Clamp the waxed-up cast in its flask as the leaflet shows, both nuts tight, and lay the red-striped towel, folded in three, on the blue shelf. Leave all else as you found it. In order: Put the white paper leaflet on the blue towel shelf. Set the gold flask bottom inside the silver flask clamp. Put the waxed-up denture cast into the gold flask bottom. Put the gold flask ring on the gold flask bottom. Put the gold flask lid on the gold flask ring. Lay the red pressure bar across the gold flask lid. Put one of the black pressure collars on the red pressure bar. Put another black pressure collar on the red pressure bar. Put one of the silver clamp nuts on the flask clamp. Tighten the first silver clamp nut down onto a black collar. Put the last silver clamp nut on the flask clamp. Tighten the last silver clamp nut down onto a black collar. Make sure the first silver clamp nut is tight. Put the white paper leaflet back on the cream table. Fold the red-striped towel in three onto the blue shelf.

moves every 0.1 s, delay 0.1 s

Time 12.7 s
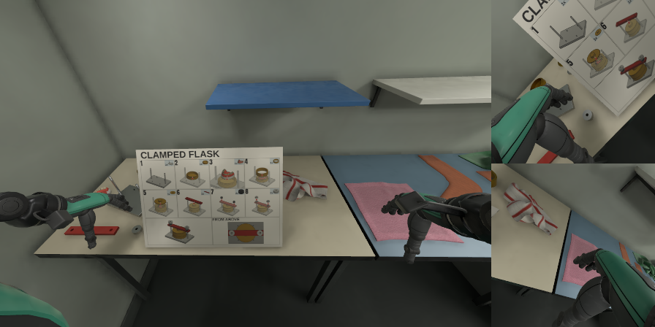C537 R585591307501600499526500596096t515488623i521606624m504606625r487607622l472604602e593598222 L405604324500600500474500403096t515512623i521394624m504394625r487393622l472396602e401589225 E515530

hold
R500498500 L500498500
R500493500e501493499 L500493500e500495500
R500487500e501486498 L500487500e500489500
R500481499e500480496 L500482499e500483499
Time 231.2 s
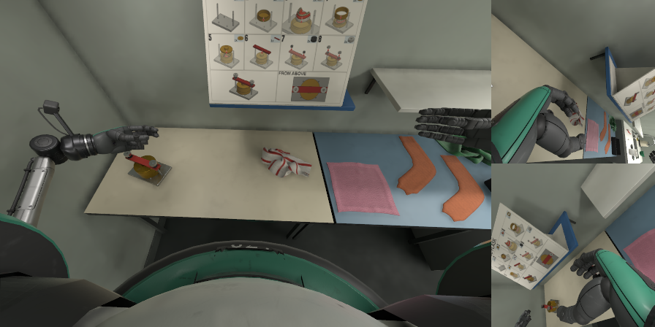C555 R601560322403510521524550583065t515507624i521586626m504586625r487587622l472589609e601589231 L431595343600500497497449414039t516480624i523426625m507427625r490460566l479461559e403588240 E502555

E478417
E473399
E473401
E480425
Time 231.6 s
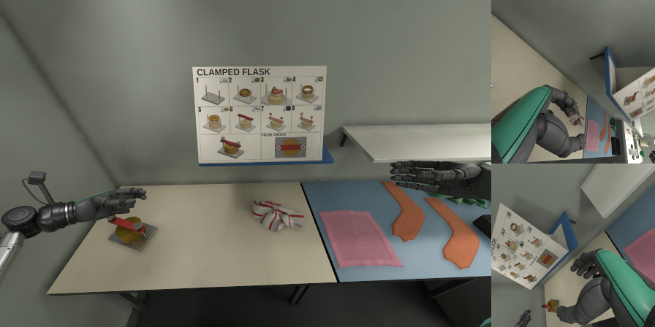C536 R593566326401510513516550585065t515507624i521586626m504586625r487587622l472589609e601595236 L422601332600500505505449414039t516480624i523426625m507427625r490460566l479461559e402594228 E497536

hold
hold
hold
hold
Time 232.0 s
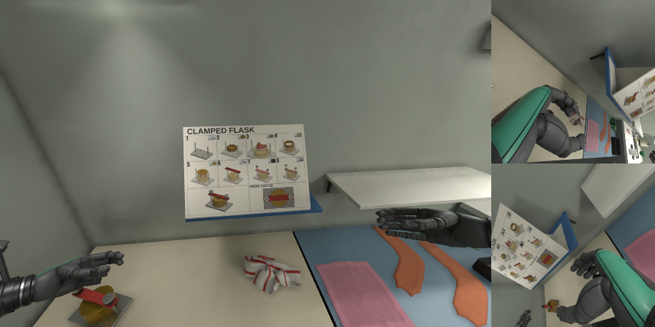C525 R588571329401510508512550586065t515507624i521586626m504586625r487587622l472589609e601600240 L417605327599500511509449414039t516480624i523426625m507427625r490460566l479461559e403598221 E494525

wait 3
Lt499501501i500499501
Lt499507502i500491502m500495501r500500503l500500501
Lt499519502i499479502m499484502r499498527l501502514
Lt500527499i498476499m498476501r496473551l499490538
Lt500524497i498478497m498476500r497440550l494458547
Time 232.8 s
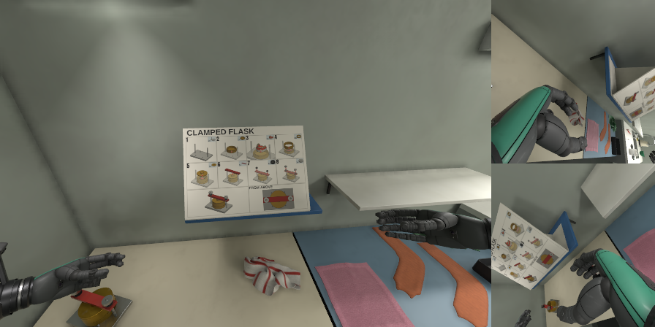C525 R588571329401510507512550586065t515507624i521586626m504586625r487587622l472589609e601600240 L417605326599500511509449414054t515488626i523416627m506421626r490461573l479462563e403598221 E494525

Lm498482498r497440529l492436528
Lt500507498r501464507l494448506
Lr501485498l499472494
Lr501492498l500490496
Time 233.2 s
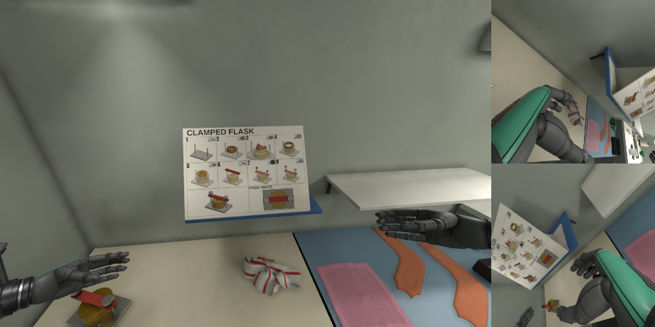C525 R588571329401510507512550586065t515507624i521586626m504586625r487587622l472589609e601600240 L417605326599500511509449414096t515511623i521395624m504395625r487401623l472406607e403598221 E494525

Lm500499500
Ll500498499
Lr500499500
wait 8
R497497509 L503493508t500490502i500505501m500505500r500506500l500503502
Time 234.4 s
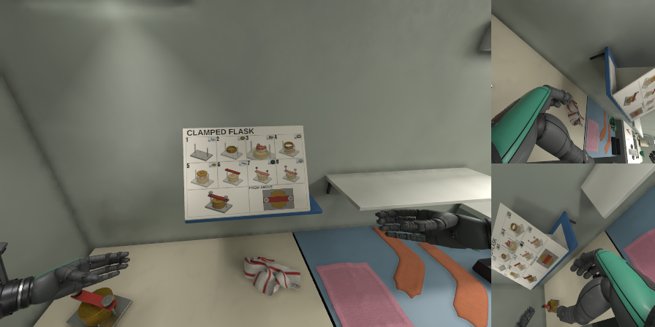C525 R588571329401510507512550586065t515507624i521586626m504586625r487587622l472589609e601600240 L417605326599500511509449414096t515512623i521395624m504394625r488393621l472396602e403598221 E494525

R494494519 L506485517t500484502i500510501m500511500r500511500l500508504
R490490534 L511474530t500484501i500512500m500513500r500513500l500509505
R487487546 L514466540t500488500i500508499m500512500r500513500l500508504
R484484553 L516461546t500497499i500508499m500506500r500506500l501507503
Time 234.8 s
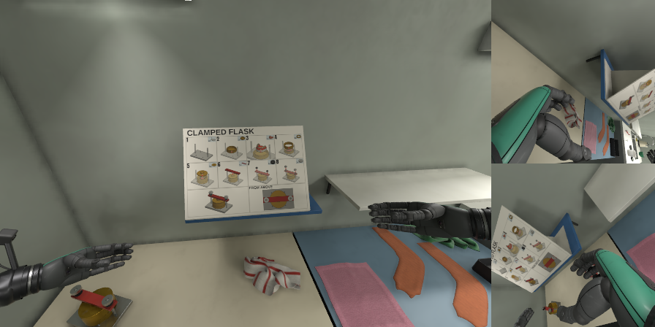C524 R586568337401510507511550586065t515507624i521586626m504586625r487587622l472589609e603597246 L419599334599500511509449414079t515498625i521405626m504403625r488404621l472403606e401597227 E494525

R483483555 L517460548t500498500m500505500r500506500l501504502
R483482556 L517459547t500497500i500501500m500501500l501504501
R483483556 L517459546t500492500i500501500m500501500
R482482555 L517459547t500499500i500502500
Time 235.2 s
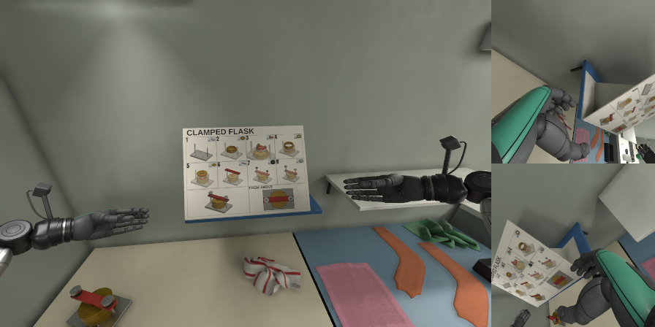C525 R579562359401510507511550586065t515507624i521586626m504586625r487587622l472589609e606589264 L426583353599501510509449414067t515493624i521412625m504411625r488412621l473410609e400592246 E494525

R482482555 L517459548500499499500t500502500i500502500m500503500
R483482556 L517458548l499498499
R482483556 L518459547
R483483554500501499500 L517460546
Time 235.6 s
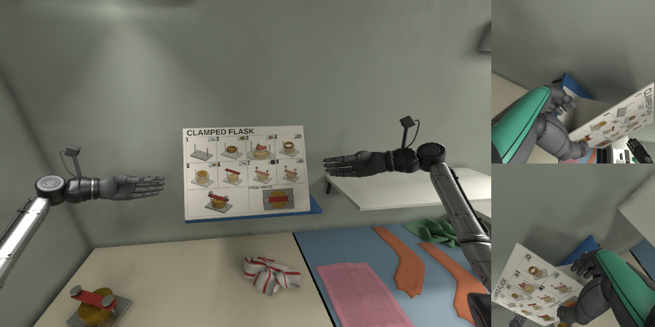C525 R572555383401510507511550586065t515507624i521586626m504586625r487587622l472589609e600577284 L433565373599500510509449414064t515492624i521414625m504413625r488413621l474414610e404581267 E494525

R484484550 L516463543l499498499
R487487538 L513470533
R490491525 L509480522l499495499
R495495512 L505490511
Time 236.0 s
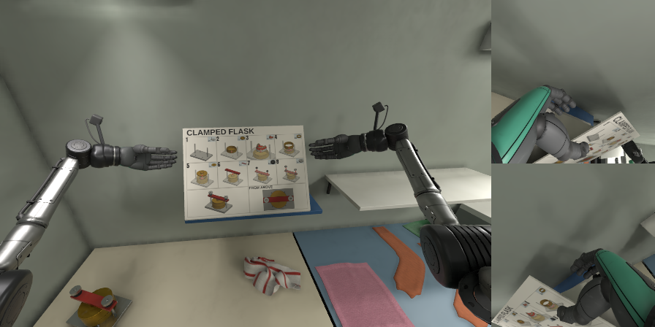C525 R566549403401511507511550586065t515507624i521586626m504586625r487587622l472589609e590558300 L440550390599500510509449414064t515493624i521414625m504413625r488413621l474416611e412565284 E494525

hold
hold
hold
R492500499t500504500i500498500m500497500r500497500l500499500 L507500500t500497500i500503500m500503500r500503500l500500499
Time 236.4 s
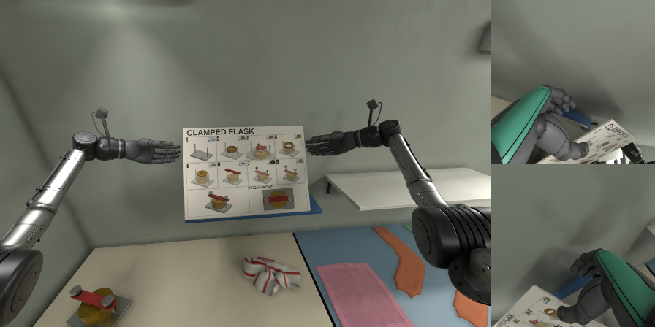C524 R565548406401511508512550586065t515507624i521586626m504586625r487587622l472589609e587554302 L441548393599500511509449414064t515493624i521414625m504413625r488413621l473412610e414561287 E494525

R485500497t500506500i500492500m500495500r500492500l500494500 L515500501t500495500i500506500m500508500r500505500l500506500
R480500496i500490500m500495500r500495500l500491500 L520499501t500495500m500505500r500505500l500509500
R479499496t500505500i500496500m500495500r500495500l500497499 L522499500t500495500i500505500m500505500r500505500
R478499496t500504500i500497500m500495500r500496500l500497499 L523499500t500496500i500505500m500504500r500505500l499501499
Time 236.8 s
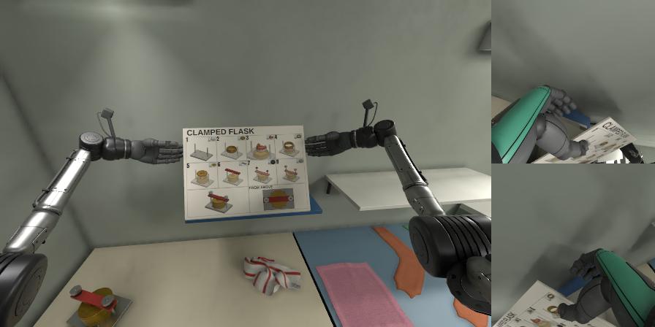C525 R560548405401511508512550586055t515511624i521580626m504582625r487581622l473582610e587558301 L446548394599500511509449414055t515489624i521419625m504419625r488417621l473418610e415563287 E494525

R478499496t500504500m500495500l500498500 L522499500t500496500m500504500r500505500l500500499
R480499496i500497500m500499500 L520498500t500499500i500501500m500501500
R483499497t501512499i500492499m500497499 L517499501t501492499i500504500m500502500l500501500
R490500498t500502500i500498500m500499500 L510499501t500499500i500501500m500501500
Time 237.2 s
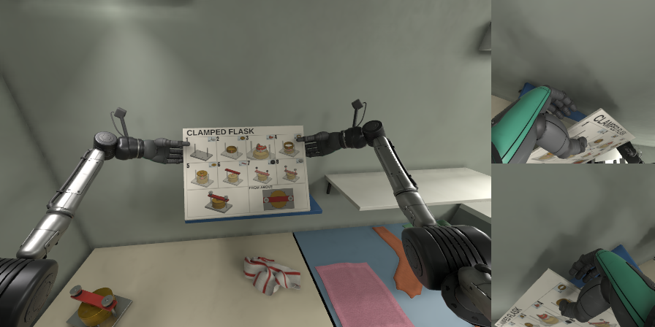C525 R551547404401511508512550586046t515516624i521577626m504577625r487577622l472579609e585563301 L455547394599500511509449414047t515485624i521423625m504423625r488423621l473421609e418565287 E494525

Rt500499500i500502500 L504500500t500494500i500503500m500502500
Lt500502500i500499500m500499500
Lm500499500
Lm500499500
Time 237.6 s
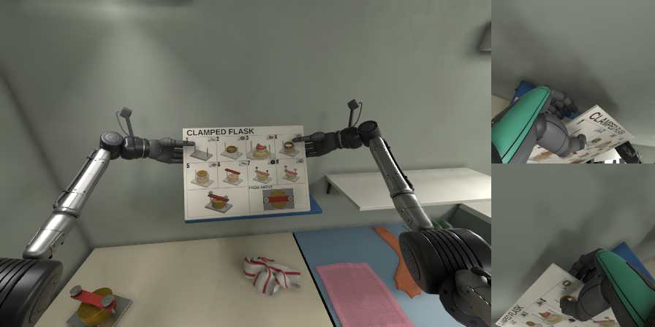C525 R548548404401511508512550586043t515518624i521576625m504576625r487577622l473579609e584565300 L458547394599500511509449414041t515480624i521425625m504424625r488423621l472421609e419566287 E494525

Lt500501500
R501499499
hold
hold
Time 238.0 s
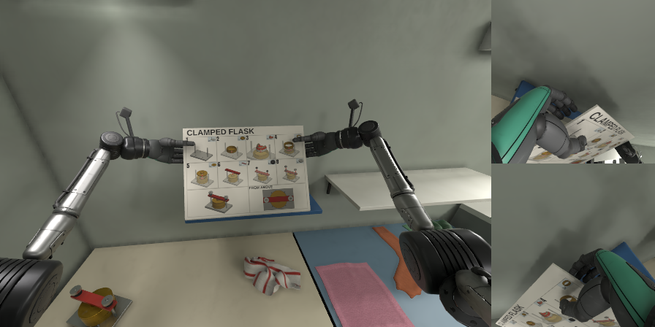C525 R548547403401511508512550586044t515517624i521577625m504576625r487577622l473579609e584564300 L458547394599500511509449414044t515483624i521424625m504423625r488423621l472421609e419566287 E494525

hold
Rt500505500i500495500m500495500r500495500l500496500 Lt500495500i500505500m500505500r500505500l500505500
hold
Ri500495500m500495500r500495500l500496500 Lm500505500l500505500
Rt500504500i500495500m500495500r500495500l500496500 Lt500497500i500505500m500505500r500505500l500505500
Ri500495500m500495500r500495500l500496500 Lt500497500m500505500l500505500
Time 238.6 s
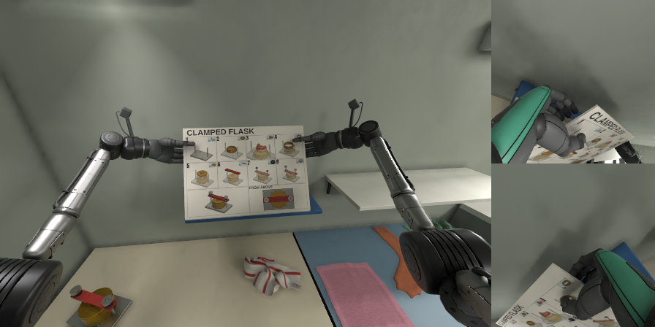C525 R548547403401511508512550586035t515522624i521572625m504571625r487572622l472575609e585565300 L458547394599500511509449414035t515478624i521429625m504428625r488428621l472426609e419566287 E494525

Rt500503500i500495500m500495500r500494500l500495500 Lt500497500i500504500m500505500r500504500l500505500
Rt500503500i500495500m500495500r500494500l500495500 Lt500497500i500505500m500505500r500504500l500505500
Rt500504500i500495500m500495500r500494500l500495500 Lt500497500m500505500r500504500l500505500
Ri500495500m500495500r500494500l500495500 Lt499496500i500505500m500505500r500504500l500505500
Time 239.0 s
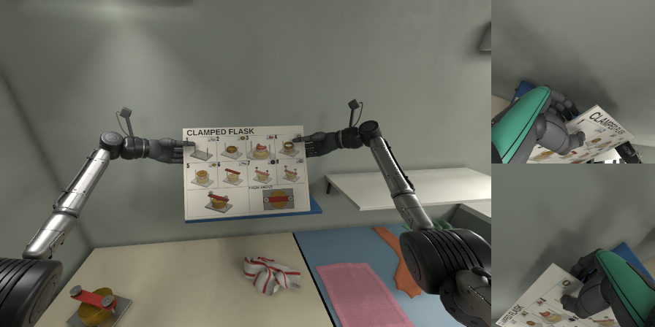C525 R548547403401511508512550586026t515525624i521566625m504565626r487566622l472569609e585565300 L458547394599500511509449414027t516475624i521434625m504434625r488433621l472432609e419566287 E494525

Rt500504500i500495500m500494500r500494500l500494500 Li500505500m500505500r500504500l500505500
R500499500t500504500i500494500m500494500r500494500l500494500 Lt500496500i500505500m500505500r500504500l500505500
Rt500504500i500494500m500494500r500494500l500494500 Lt500496500i500505500m500505500r500504500l500506500
Rt500504500i500494500m500494500r500494500l500494500 Lt500496500i500505500m500505500r500504500l501506500
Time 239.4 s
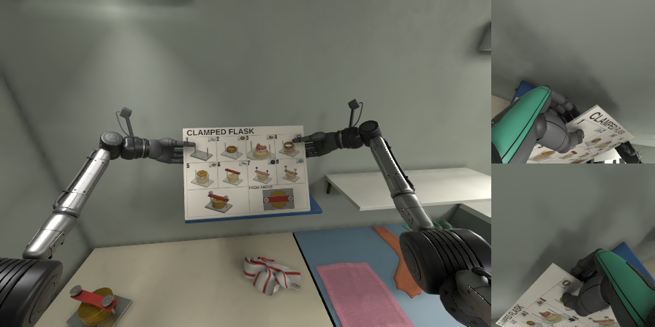C525 R548547403401511508512550586015t515529624i521560626m504558626r487558622l472562609e585564300 L458547394599500511509449414017t515472624i521440625m504440625r488438621l472438609e419566287 E494525

Rt500499500i500494500m500494500r500494500l500494500 Lt500501500i500505500m500505500r500504500l501506500
Rt500501500i500496500m500499500r500495500l500493500 Li500505500m500505500r500504500l501505500
Rt500511497i500494497m500497498r500498499 Li500505500m500505500r500505500l500503500
Rt502523493i499489495m500495497l501498500 Lt501490498i500504498m500501499r500506500
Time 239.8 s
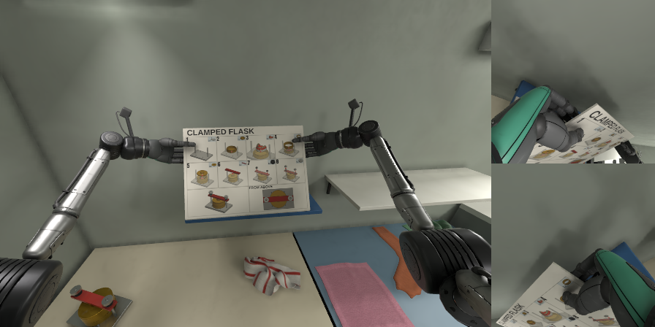C524 R548547403401511508512550586007t515530624i521553626m504552626r487551622l472555610e584564300 L458547394599500511509449414010t515471624i521446626m504446625r488443621l473446609e419566287 E494525

Rt503533485i499485492m501491495r500497500l501496500 Lt502477493i499509495m500504497
Rt503532485i499486493r501495498l501497499 Lt500498500i500501500m500501500
R501501500499500500500i500484492m501492496r501494497l501496498 Lt500492498i499505499m500503500r500505500l500504500
Rr502492496l502495498 Lt502481492i499513495m501507497
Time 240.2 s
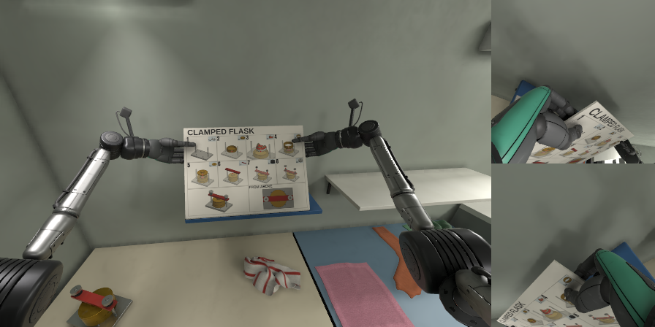C524 R548547404401511508512549586000t515537623i518549624m504550624r487551622l472552610e585564301 L458547394599500511509449414000t516464623i521450624m504449624r488448622l472447609e419566288 E494525

Rr501494497l501496499 Lt503470485i498518491m501509495
Rl501497499 Li499516492r501505497
Rl501496499 Lt503470486i498517492m500508496r501506497l501502499
hold
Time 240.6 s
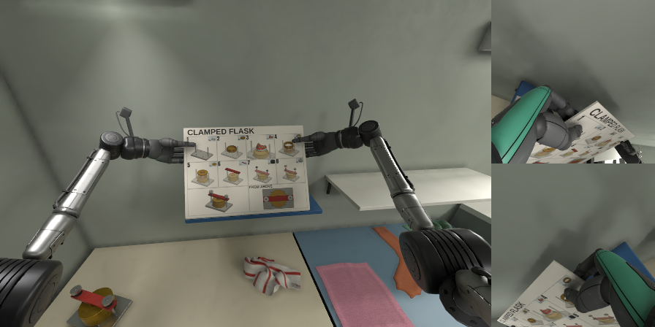C524 R548547403401510507512550586000t516537623i520549624m505549624r487550622l472552610e584564300 L458547394599500511509449414000t516464623i521452624m505451624r488451622l472450610e419566288 E494525

Lr501505498
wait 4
L501500499
hold
Ri500486493r502494497l502496498
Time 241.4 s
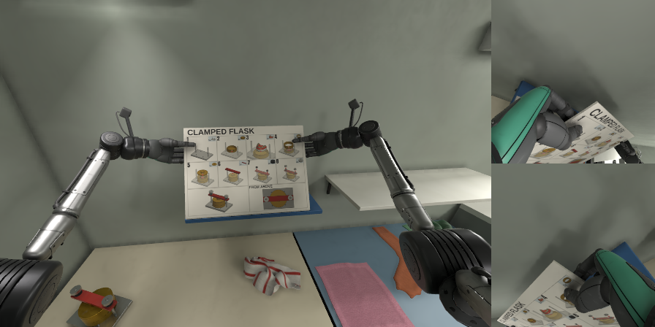C525 R548547403401510507512549586000t516537623i520549624m505549624r487550622l471551610e585564300 L458547394599500511509449414000t516464623i520452625m504451624r488451622l472451609e419566287 E494525

hold
R500499500 L501498500
R500489498 L501489498
R499479493 L500479493
R494477478500500500500 L494477477i499518491
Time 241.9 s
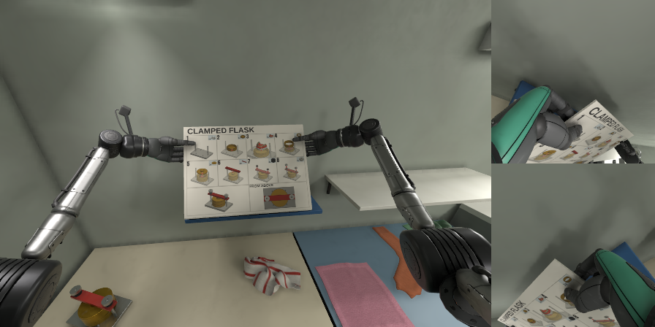C525 R548545403401511507512550586000t516538623i520550624m505549624r488549621l472550609e585564300 L458545393599500511509449414000t516463623i520451625m504452624r488453621l473452609e419566287 E494525

R488483461501500500500i500483491r501496498l501499500 L488483460501501500500
R484490449 L484490449e470524469
R483495445501500500500 L483495445502501500500i499519490
R483498445501499500500 L483498444
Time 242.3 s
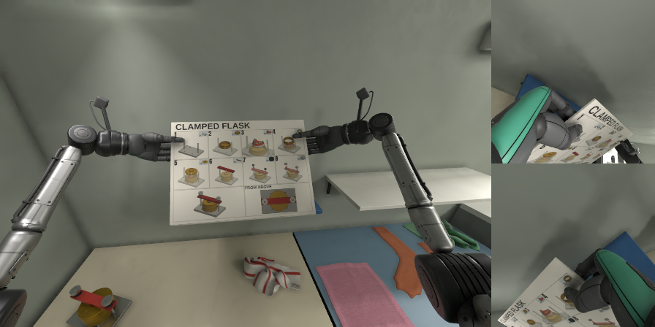C525 R543539387401511508513549586000t516538623i519550624m505549624r488548621l472549609e590572294 L453539377599500511510450414000t516463623i520451625m504452624r488453621l473452609e410572279 E494525

R484499446501499501500 L484500445502501500500
R484500447501499501500 L484500446
R484501447501499500500 L483501446501501500500
R482505448502499500500 L482505447502501500500
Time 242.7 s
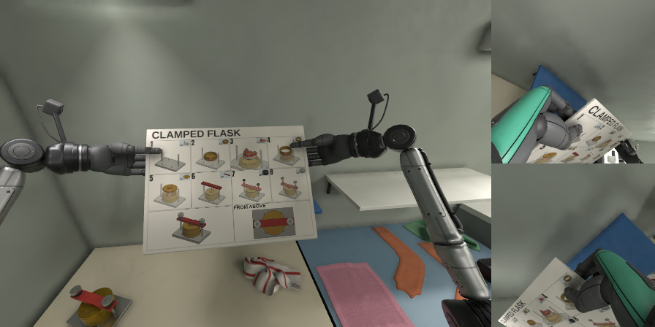C525 R536539364401510508512547587000t516538623i519550624m505549624r488548621l472549609e595583282 L446539354599500512510452413000t516463623i520451625m504452624r488453621l473452609e399581262 E494525

R480512450 L480512449
R479523458 L479523457501501500500
R478534467 L478534467
R479544480 L479544480
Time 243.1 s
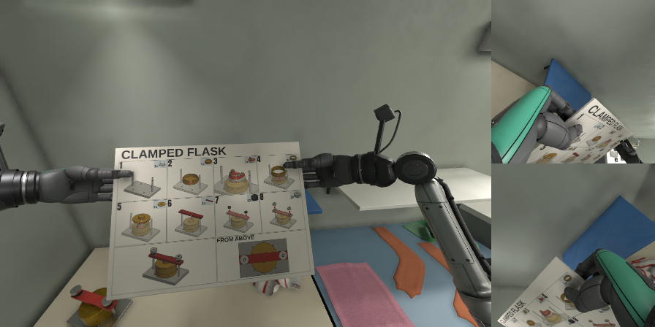C524 R528546346401510508512545588000t516538623i519550624m505549624r488548621l472549609e598592270 L438546335599500512510453412000t516463623i520451625m504452624r488453621l473452609e394588243 E494525

R480550490 L480550490
R481552496t502528486i500482491r500497498l500499500 L481553496t502471486i499520489r500501499
R482552498 L481553497500500500500
R482553499 L481553497
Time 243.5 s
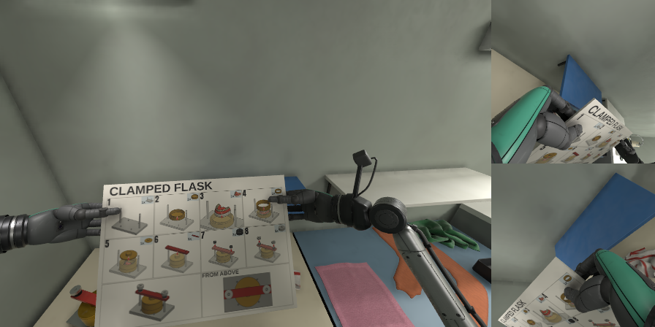C525 R519567341401510508511545588000t516538623i520550624m505549624r488548621l472549609e594602254 L429567330599499511510453412000t516463623i520451625m504452624r488453621l473452609e399595230 E494525

R483552498 L482553498
R484552498 L483553498
R484553499 L483553498
R486553499 L485553498
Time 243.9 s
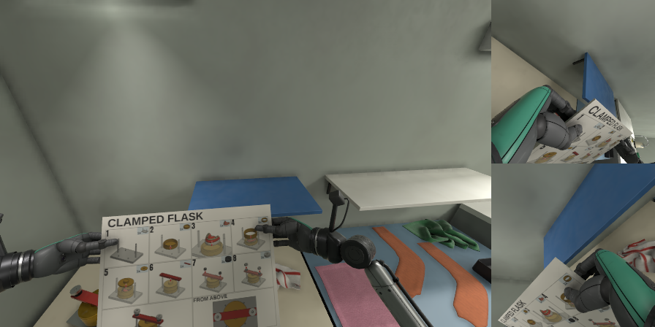C524 R512589340401510507511545588000t516538623i520550624m505549624r488549621l472549610e589606243 L422590330599499512510453412000t516463623i520451625m504452624r488453621l473452609e405600225 E494525

R488553499 L486553499
R489554499 L488554499
R490554499 L489553499
R492552499 L491551499
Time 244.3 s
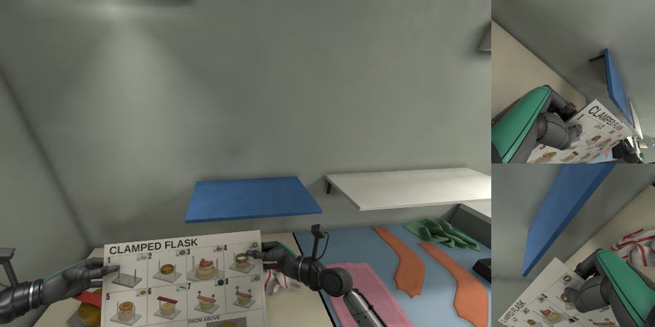C525 R506613340401510507511545588000t516538623i520550624m505549624r488549621l472549610e585608237 L417613329599499511510453412000t516463623i520451625m504452624r488453621l473452609e409603225 E494525

R494548499 L493548499
R496539499 L495538499
R499528500 L497528499
R500519500 L499518500
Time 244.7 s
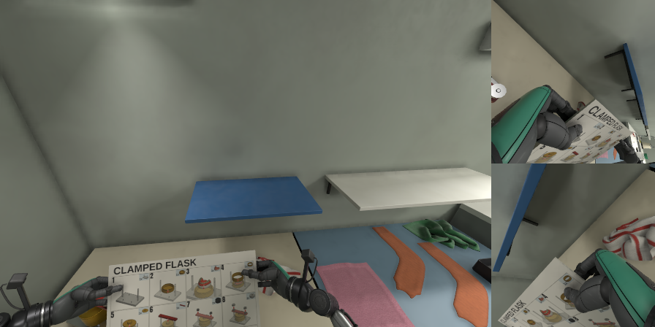C525 R504631339401510507511545588000t516538623i520550624m505549624r488549621l472549610e582609236 L414631328599499511510453412000t516463623i520451625m504452624r488453621l473452609e411604230 E494525

R501512500 L500513500
R501506500
Rr501497499l501498499 L500501499
hold
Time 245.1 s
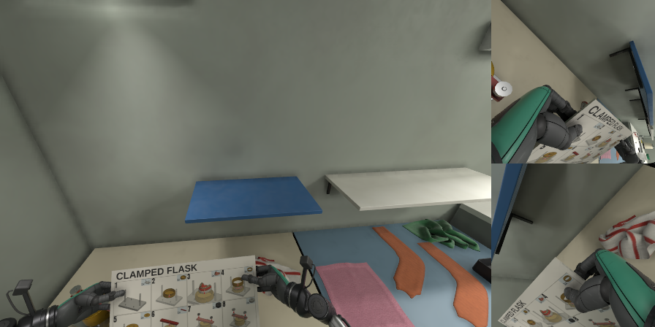C525 R504636339401510507511545588000t516538623i520550624m505549624r488549621l472549610e581610237 L414636329599499511510453412000t516463623i520451625m504452624r488453621l473452609e412604232 E494525

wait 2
Lt502472487i498521489r500501500
L499500500
L498499500
hold
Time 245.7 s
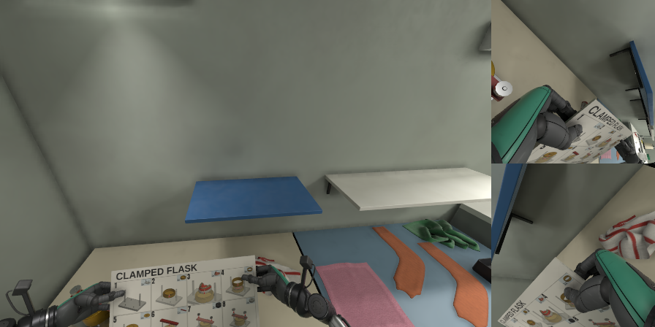C525 R503636339401510507511545588000t516538623i520550624m505549624r488549621l472549609e581610237 L414636329599500511510453412000t516463623i521451625m504452624r488452621l473452609e412604232 E494525

L499499500
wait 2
Rt500515495i500491496m500496498r500498499l501499500 Lt500485495i499511495m500504498
Rt499500500i500499500m500499500r500499500l499500500 Lt499500500i500501500m500501500r500501500
Rt500499500i500501500m500501500r500501500l500501500 Lt500501500i500499500m500499500r500499500l500499500
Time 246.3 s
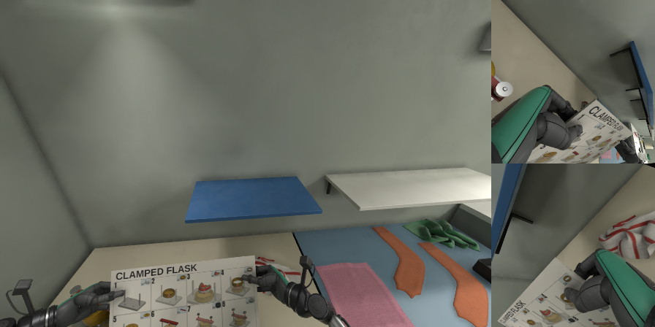C525 R503636339401510507511545588000t516537623i521550624m504549624r488549621l472549610e581610237 L414636329599500511510453412000t516464624i522451625m504452624r488453622l473452609e412604232 E494525

Rt500499500i500502500m500502500r500502500 Lt500501500i499498500m500498500r500498500l500498500
Rt501500499i500503499m500503499r500503500l500502500 Lt500501499i500495500m500498499r500497500l500497500
Rt501499499i500503500m500503500r500503500l501501499 Lt500501499i500495500m500497500r500497500l500496500
Rt500493500i500511501m500512501r500511500l500512499 Lt500507499i500484499m500487500r500489500l499488501
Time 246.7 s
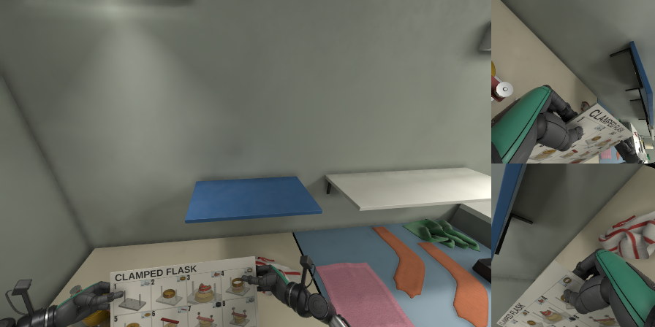C525 R504636339401510507511546588003t516534624i520552624m504552624r488552622l471552610e582610237 L413636329599500511510453412002t516467624i521451625m504450624r488450622l473450608e412604232 E494525

Rt500486500i500516501m500517501r500515500l501523499 Lt500513501i500476498m500487500r500485500l499481501
Rt499483501i500520501m500521501r500518500l502526499 Lt500517501i500472496m500484500r500481500l499479501
Rt499482501i500520501m500520501r500518500l501521500 Lt500518501i500478499m500484501r500482500l500478500
Rt499483500i500519500m500517500r500520500l501516500 Lt500518500i500484501m500483501r500482500l500479500
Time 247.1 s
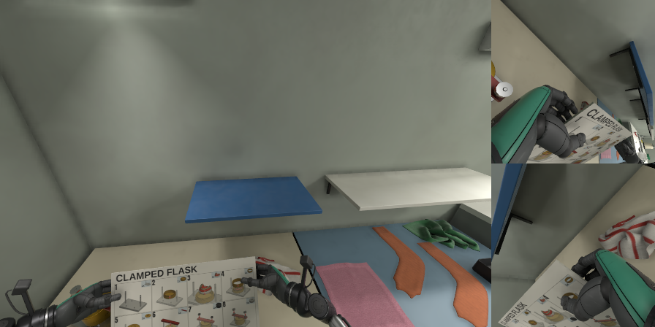C524 R504636339401510507511546588037t515520624i520571625m504571625r488569622l473576609e581610237 L413636329599500511510453412037t515481624i521425623m504434624r488432622l472429610e412604233 E494525

Rt500490500m500512500r500515500 Lt500511500i500492502m500483501r500487500l501486499
Lt500504500r500489500
Rl500501500 Lt500499500
hold
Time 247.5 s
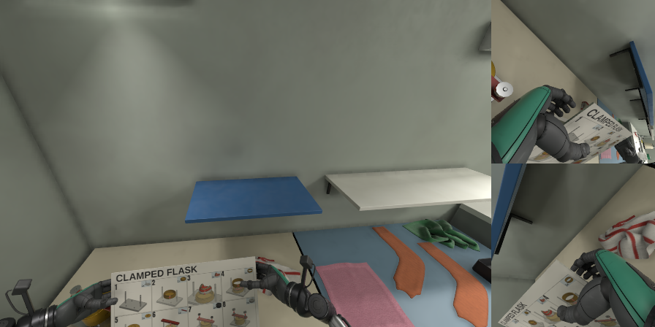C525 R504636339401510507511546588064t515507624i521586625m504586625r488586622l473588609e582610237 L413636329599500511510453412065t515494624i521414625m504415626r488415622l473415610e412604232 E494525

Rr500501500 Ll499498499
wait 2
R500500500 Ll499495499
hold
R505499501 L495499499
R513499502499500500500 L486499498499499500500l500497499
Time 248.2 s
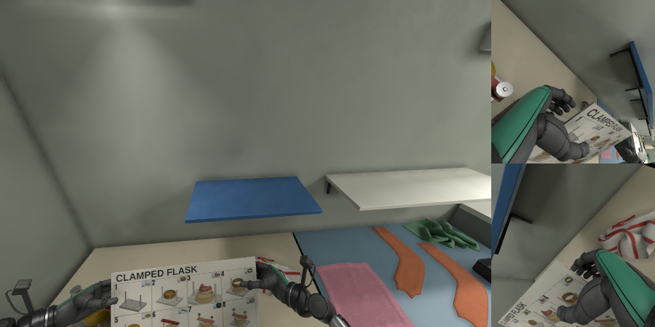C525 R504636339401510507511546588065t515507624i521586625m504586625r488587622l473589609e581610237 L413636329599500511510453412064t515493624i521414625m504414626r488413622l473413610e412604232 E494525

R523498502498499499500 L477497498498499500500
R530498503498498498500 L470494497497500500500
R537500503502493494500 L470480497499499501500
R543503503510486486500 L476462497503497503500l499498499
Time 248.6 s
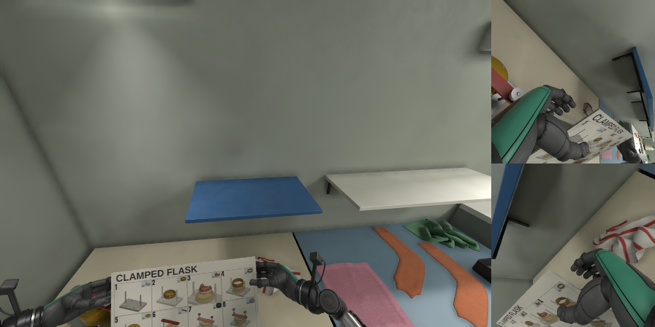C524 R512635340401512506511548587065t515507624i521586625m504586625r488587622l473589609e587608237 L405635328599500512510451413064t515493624i521414625m504414626r488413622l473412609e408601235 E494525

R545505502517480480500 L489449498506496505500
R544507500521476477500 L503443499508495506500l499499500
R543508499522473475500 L519444501509495506500
R542508499523473474500 L533450503509495506500
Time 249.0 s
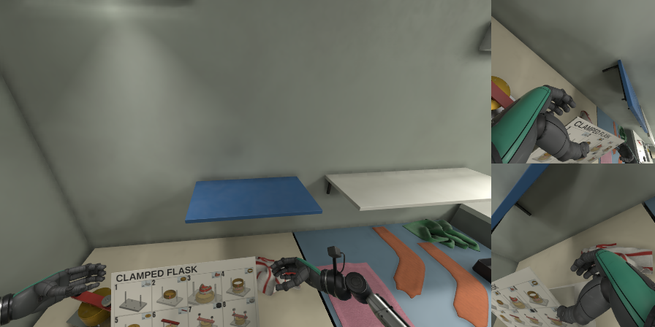C525 R531639340408538485496527596065t515507624i521586625m504586625r488587622l473589609e597602243 L399616327598505518518458411064t515493624i521414625m504414626r488413622l473413610e405600227 E494525

R541509498523473474500 L543456504508495505500
R540510497523473474500 L548460505508495504500
R540510496523473473500 L551463505508496504500
R540510496523473474500 L553466505508496504500
